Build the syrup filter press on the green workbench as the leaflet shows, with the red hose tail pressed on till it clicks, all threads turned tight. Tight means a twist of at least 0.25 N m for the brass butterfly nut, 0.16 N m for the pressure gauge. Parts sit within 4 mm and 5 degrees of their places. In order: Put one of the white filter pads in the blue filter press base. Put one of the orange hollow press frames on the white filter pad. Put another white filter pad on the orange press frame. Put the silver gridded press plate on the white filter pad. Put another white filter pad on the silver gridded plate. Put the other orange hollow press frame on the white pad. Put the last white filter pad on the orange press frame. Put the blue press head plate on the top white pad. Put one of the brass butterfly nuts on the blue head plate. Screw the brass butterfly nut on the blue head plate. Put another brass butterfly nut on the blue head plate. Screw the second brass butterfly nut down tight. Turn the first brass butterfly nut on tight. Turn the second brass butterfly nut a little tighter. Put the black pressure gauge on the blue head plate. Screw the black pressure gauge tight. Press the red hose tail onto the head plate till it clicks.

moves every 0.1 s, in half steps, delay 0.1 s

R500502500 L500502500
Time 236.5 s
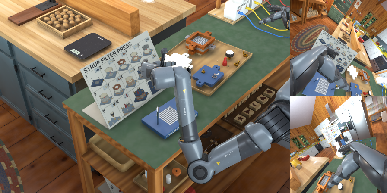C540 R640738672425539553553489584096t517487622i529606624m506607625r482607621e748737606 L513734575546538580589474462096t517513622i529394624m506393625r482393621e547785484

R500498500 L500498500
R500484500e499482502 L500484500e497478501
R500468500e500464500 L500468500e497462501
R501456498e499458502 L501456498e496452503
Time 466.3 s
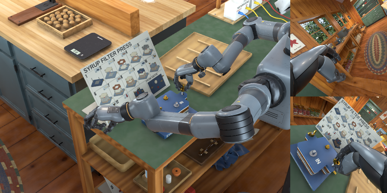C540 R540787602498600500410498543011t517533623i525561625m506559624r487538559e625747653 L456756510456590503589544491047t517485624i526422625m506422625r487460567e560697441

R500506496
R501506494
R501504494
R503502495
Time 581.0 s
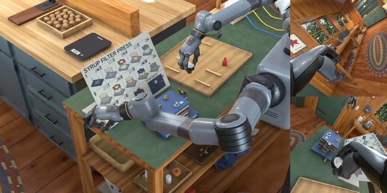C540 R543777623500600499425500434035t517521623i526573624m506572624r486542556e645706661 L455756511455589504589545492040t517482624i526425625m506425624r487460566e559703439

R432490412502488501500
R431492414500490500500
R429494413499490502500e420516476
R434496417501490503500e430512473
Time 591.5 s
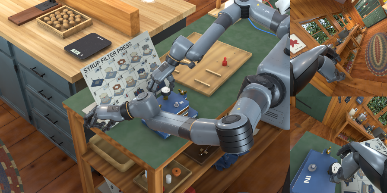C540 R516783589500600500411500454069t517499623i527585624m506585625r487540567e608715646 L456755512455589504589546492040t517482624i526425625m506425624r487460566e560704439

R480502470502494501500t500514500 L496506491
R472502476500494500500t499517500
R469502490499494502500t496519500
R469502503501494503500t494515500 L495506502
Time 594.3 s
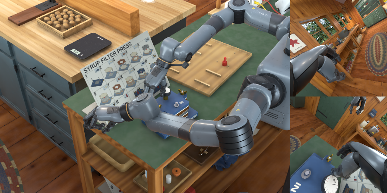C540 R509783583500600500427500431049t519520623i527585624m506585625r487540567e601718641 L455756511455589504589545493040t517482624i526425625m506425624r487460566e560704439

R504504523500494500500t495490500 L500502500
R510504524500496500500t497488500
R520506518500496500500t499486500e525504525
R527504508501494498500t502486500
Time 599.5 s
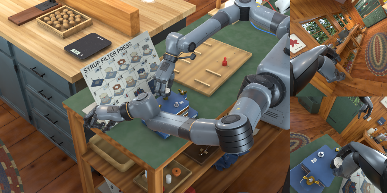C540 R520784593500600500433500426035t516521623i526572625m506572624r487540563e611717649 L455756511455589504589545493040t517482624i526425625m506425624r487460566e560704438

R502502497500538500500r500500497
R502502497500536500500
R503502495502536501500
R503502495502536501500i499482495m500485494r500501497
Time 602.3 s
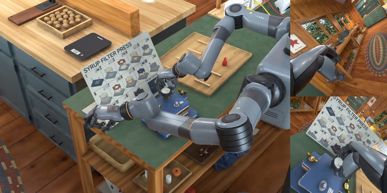C540 R520785593499600500427499568035t514521623i526572625m506572624r486543556e599723638 L455756511455589504589545492040t517482624i526425625m506425624r487460566e560703439

R499500493501512498500
hold
Rt511530491
R499500493500502500500
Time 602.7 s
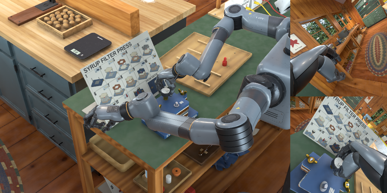C540 R520785593499600501430499571035t514521623i526572625m506572624r486543556e598723637 L455756511455589504589545492040t517482624i526425625m506425624r487460566e560703439

Rt511527492i499485496m500486495
Rt505513498i499493499m500493498
Rt499500500i500501500m500501500
Rt500499500
R499500493t500498500i500502500m500501500
Rt501498500i500502500m500501500
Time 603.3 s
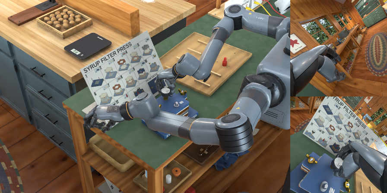C540 R520784593500600501430499572039t513519623i526574625m506575625r486543556e598723637 L455756511455589504589545493040t517482624i526425625m506425624r487460566e560703439

Rt501496500i500503500m500503500
Rt502492500i501509500m500509500r500498504
Rt502491500i501509500m500512499r500497506
Rt502494500m500508499r500498507
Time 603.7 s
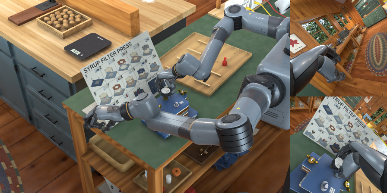C540 R520784592500600501430499572054t515512623i527582625m506583625r487541560e598723637 L455756511455589504589545493040t517482624i526425625m506425624r487460566e560703439

Rm500502500r500499506
Rm500498500r500500504
Rt501500500r500500503
R499490497m500499500
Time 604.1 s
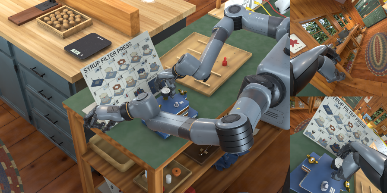C540 R520784592500600501430499572059t516509623i527584625m506585624r487540565e598723637 L455756511455589504589545493040t517482624i526425625m506425624r487460566e560703439

R499472497
R508452507501496503500
R521436521502488505500
R536440538504480509500
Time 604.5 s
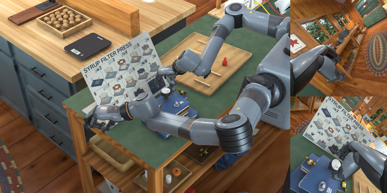C540 R522774595497600501428497569058t517509623i527584625m506584624r487540566e602719641 L455756511455589504589545493040t517482624i526425625m506425624r487460566e560703439

R550456555506472515500
R554468567506470515500e633480585
R554474571507468513500
R551480577510468510500
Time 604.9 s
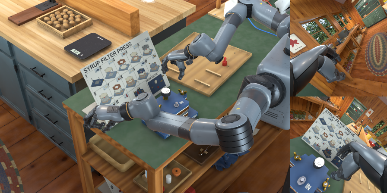C540 R532766610485599504415486550058t517509623i527584625m506584624r487540566e624714657 L456756511455589504589545492040t517482624i526425625m506425624r487460566e560703439

R551488581511470509500
R550496583512472507500e657484526
R550502587511472504500e649478507
R550506587511474501500e638478494
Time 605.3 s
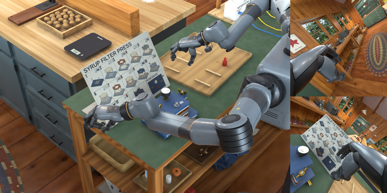C540 R543764630478597509407477528058t517509623i527584625m506584624r487540566e653711663 L455756511455589504589545492040t517482624i526425625m506425624r487460566e560703439

R548510586512476500500
R548514586511478497500
R549518584508480493500
R554524580507480492500
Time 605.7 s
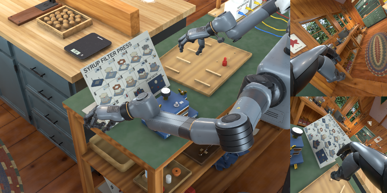C540 R553766648478597513403476511058t517509623i527584625m506584624r487540566e674706659 L456756511455589504589545492040t517482624i526425625m506425624r487460566e560703439

R559530576506478490500
R562536569502480488500
R565542561501482487500
R567548553501482487500
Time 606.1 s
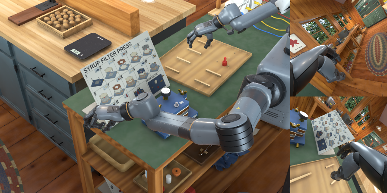C540 R566772665483598512401484495058t517509623i527584625m506584624r487540566e685703654 L456756511455589504589545492040t517482624i526425625m506425624r487460566e560703439

R568552547498482487500
R569558541495482488500
R567562535495484488500
R568564531493484487500
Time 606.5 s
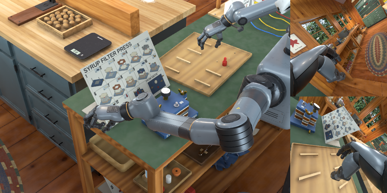C540 R581784678490599508402491482058t517509623i527584625m506584624r487540566e689702652 L455756511455589504589545492040t517482624i526425625m506425624r487460566e560703439

R569566529492484489500
R564566524492486489500
R560560520494488490500
R550548514495490493500
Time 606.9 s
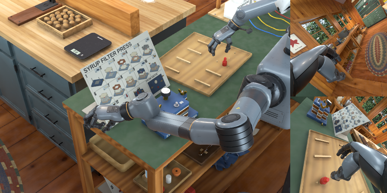C540 R596799685497600502404497472058t517509623i527584625m506584624r487540566e687704653 L455756511455589504589545492040t517482624i526425625m506425624r487460566e560703439

R534532509496494495500
R517516503
hold
hold
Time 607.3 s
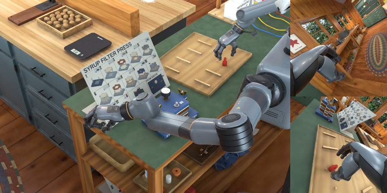C540 R602805687499600499405499468058t517509623i527584625m506584624r487540566e686705654 L455756511455589504589545492040t517482624i526425625m506425624r487460566e560703439

hold
R501500494501500498500
R502504497t500505500i500497500m500496500
R500512500501498498500t500510500i499492499m500491500
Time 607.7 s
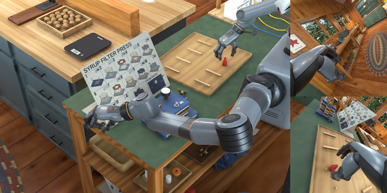C540 R602805687499600499405499468058t517509623i527584625m506584624r487540566e686706654 L455756511455589504589545493040t517482624i526425625m506425624r487460566e560703439

R499520502t500510500i499489500m500489500e462520523
R497526501502498497500t500506500i500498500m500498500e461520522
R498526499t500498500i500499500m500499500e463522521
R501528498t500502500i500497500m500498500
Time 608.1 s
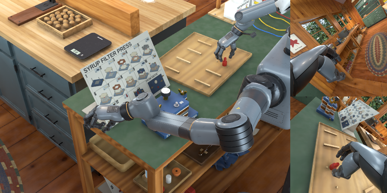C540 R602810689501600500406501466042t517519623i526577625m506577624r487540566e683707656 L455756511455589504589545492040t517482624i526425625m506425624r487460566e560703439

R502526497t501510499i499492499m500493499r500500499
R503522495t500499500i500499500m500499500
R502516497t500502500i500498500m500499500r500500501
R500508496t499497500i500501500m500501500r500500501
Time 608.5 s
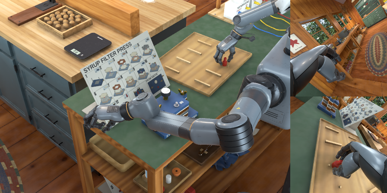C540 R602815689501600500406501466034t517522623i526573624m506572624r487540566e680709657 L455756511455589504589545492040t517482624i526425625m506425624r487460566e560703439

hold
Ri500501500
hold
hold
hold
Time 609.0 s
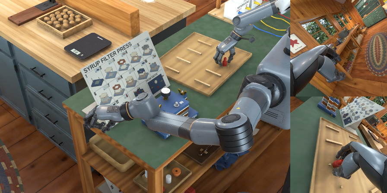C540 R602816689501600500406501466036t517521623i526573625m506573624r487540567e680709657 L455756511455589504589545492040t517482624i526425625m506425624r487460566e560703439

R502498497
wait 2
Ri500499500
Rt500504500i500495500m500496500
hold
Ri500495500
Rt500503500i500495500m500496500
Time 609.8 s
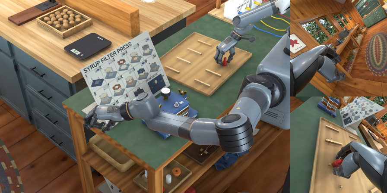C540 R602816689501600500406501466028t517524623i525568625m506569624r487540567e680709657 L455756511455589504589545492040t517482624i526425625m506425624r487460566e560703439

Rt500503500i500496500m500496500
Ri500495500
Rt500503500i500495500m500496500
Rt500503500i500495500m500496500
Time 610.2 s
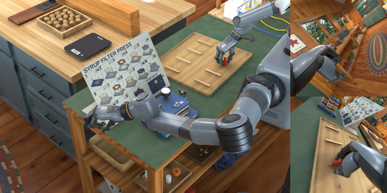C540 R602816689501600500406501466020t516527623i525563625m506564624r487540567e680709657 L455756511455589504589545492040t517482624i526425625m506425624r487460566e560703439

Rt500499501i500501500
Rm500496500
Ri500501500m500496501
Rm500496501
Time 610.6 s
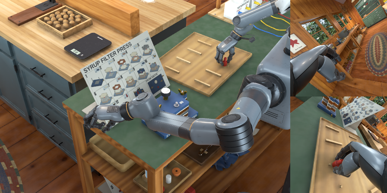C540 R602816689501600500406501466020t516525624i525564625m506560624r487540567e680709657 L455756511455589504589545492040t517482624i526425625m506425624r487460566e560703439

Rm500495500
Rm500494500
Rt501506499i500497499m500498499
Rt502519495i499491497m500494496r500500498
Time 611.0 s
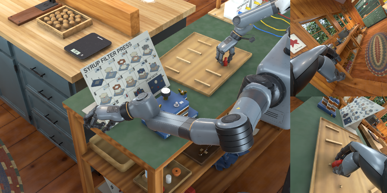C540 R602816689501600500406501466018t517525624i525563625m506556626r487540567e680709657 L455756511455589504589545492040t517482624i526425625m506425624r487460566e560703439

Rt502525492i499489496m500492494r500500497
Ri499490497m500490495
Rt502525491i499487495m500488494r500500497
Rt503528489i499485494m500486493r500500497
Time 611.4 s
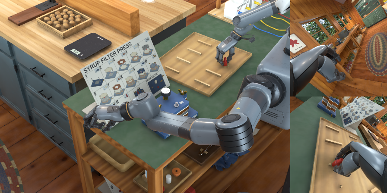C540 R602816689501600500406501466013t517530623i525562624m506557624r487540564e680709657 L455756511455589504589545492040t517482624i526425625m506425624r487460566e560703439

Rt503529489i499484494
Rr500500497
Rt505528489r500497498
hold
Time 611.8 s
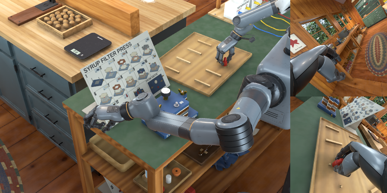C540 R602816689501600500406501466013t517530623i525562624m506557624r487539560e680709657 L455756511455589504589545492040t517482624i526425625m506425624r487460566e560703439

hold
Rt504528489
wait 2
Rt503528489
hold
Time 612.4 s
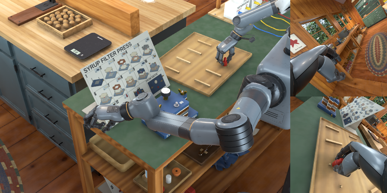C540 R602816689501600500406501466013t517530623i525562624m506557624r487538560e680709657 L455756511455589504589545492040t517482624i526425625m506425624r487460566e560703439

hold
hold
R500494496
R500488496
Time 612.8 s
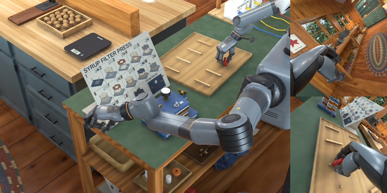C540 R602815689501600500406501466013t517530623i525562624m506557624r487538560e680709657 L455756511455589504589545492040t517482624i526425625m506425624r487460566e560703439

R501484494
R503480495
R503472495
R498462492
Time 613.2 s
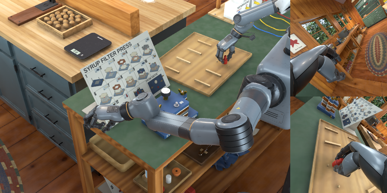C540 R602811689501600500406501466013t517530623i525562624m506557624r487538560e683708656 L455756511455589504589545492040t517482624i526425625m506425624r487460566e560703439

R486448476
R474438456
R462444436
R453454424
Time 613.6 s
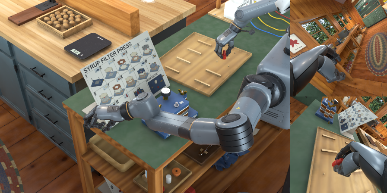C540 R595797679501600500406501466013t517530623i525562624m506557624r487538560e687704653 L456756511455589504589545492040t517482624i526425625m506425624r487460566e560703439

R449460419
R446462415
R447466414
R446470413
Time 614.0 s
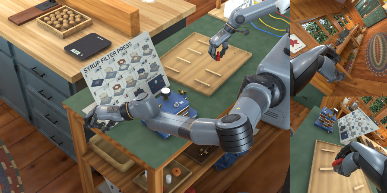C540 R585790664501600500406501466013t517530623i525562624m506557624r487538560e686703653 L455756511455589504589545492040t517482624i526425625m506425624r487460566e560703439

R444472412e463498518
R444474412
R444476412
R447480411
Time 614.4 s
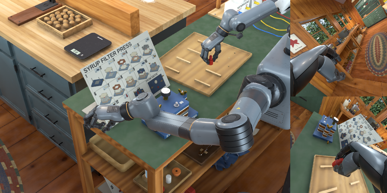C540 R571783643501600500406501466013t517530623i525562624m506557624r487538560e678702657 L455756511455589504589545493040t517482624i526425625m506425624r487460566e560703439

R445480410
R445484410
R445488410e432504515
R443488409e430502511
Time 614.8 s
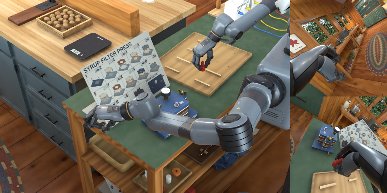C540 R559778624501600500406501466013t517530623i525562624m506557624r487538560e663704661 L456755511455589504589545493040t517482624i526425625m506425624r487460566e560703439

R442490411e427508508
R444494412e427512503
R445500410e426512498
R445504410
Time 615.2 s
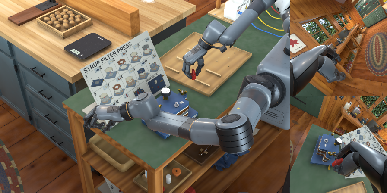C540 R548777608502600500406501467013t517530623i525562624m506557624r487538560e643706661 L455756511455589504589545492040t517482624i526425625m506425624r487460566e560704439

R445506410
R445510410
R448512416
R452512425e449516481
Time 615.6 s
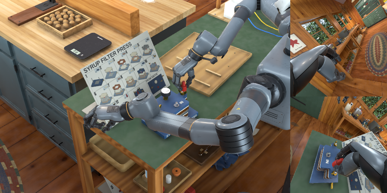C540 R536778589502600500406502467013t517530623i525562624m506557624r487538560e621711655 L455756511455589504589545493040t517482624i526425625m506425624r487460566e560704439

R465510444e468510484
R479508463e490508494
R492506482e509502505
Re524500515
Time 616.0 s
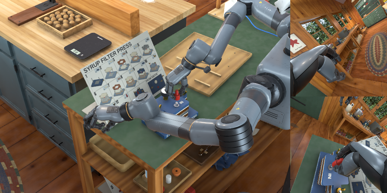C540 R531780581502600500406501467013t517530623i525562624m506557624r487538560e613712650 L455756511455589504589545493040t517482624i526425625m506425624r487460566e560703439

hold
hold
hold
hold
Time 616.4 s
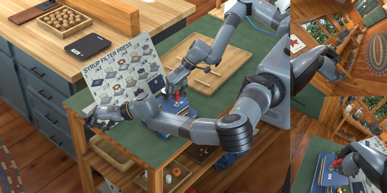C540 R531780581501600500406501466013t517530623i525562624m506557624r487538560e613712650 L455756511455589504589545492040t517482624i526425625m506425624r487460566e560703439

R500504496
R500506496
hold
hold
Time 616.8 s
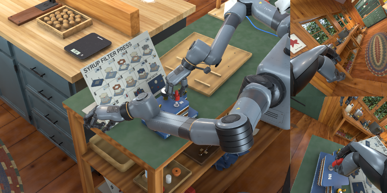C540 R531780581501600500406501466013t517530623i525562624m506557624r487538560e613713650 L455756511455589504589545492040t517482624i526425625m506425624r487460566e560703439

hold
R500504496500500504500
R502506497498500508500
R504510500497500510500
R506514501496500511500
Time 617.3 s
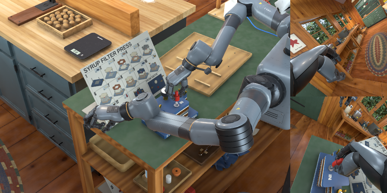C540 R531781581496600498406496467013t517530623i525562624m506557624r487538560e615716652 L455756511455589504589545493040t517482624i526425625m506425624r487460566e560703439

R504518497498500508500
R502520497498500503500
R500514496
hold
